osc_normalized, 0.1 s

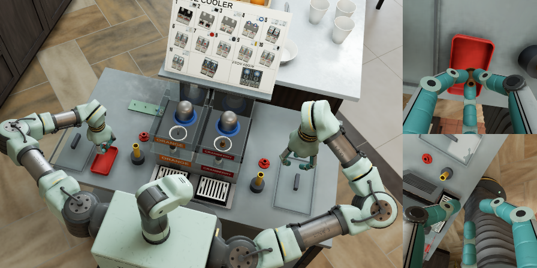R 393 -326 406, 0 -1 -100, -100 0 0, 31, tips 0 -23 147, 20 12 147, -21 12 147. L 447 377 82, 0 0 -100, 66 -75 0, 8, tips 0 13 146, 9 -6 147, -11 -6 146. Base. Camera -300 -156 1512, 54 10 -84, 25 -97 4

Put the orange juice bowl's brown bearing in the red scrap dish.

[0.000, 0.000, 0.000, 0.000, 0.000, 0.000, 0.56, 0.000, 0.000, 0.000, 0.000, 0.000, 0.000, 0.000, 0.000, 0.000, 0.003, 0.009, -0.071, 0.000, 0.002, -0.014, 1.00, 0.000, 0.000, 0.000, 0.000, 0.000, 0.000, 0.000, 0.000, 0.000, 0.000, 0.000, 0.000]
